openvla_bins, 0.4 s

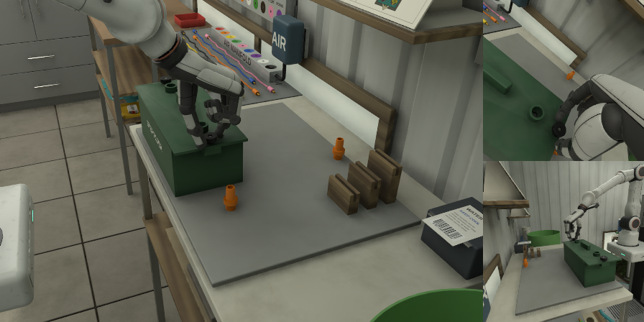R -63 -55 953, -1 85 52, 88 -24 41, 14, tips 10 42 177, 32 92 179, 9 63 99, -14 58 89, -31 58 80. Base. Camera 612, 0 -85 -52

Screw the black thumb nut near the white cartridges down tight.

128 128 128 128 128 128 0 132 139 127 127 117 126 128 128 128 128 128 128 128 128 128 128 128 128
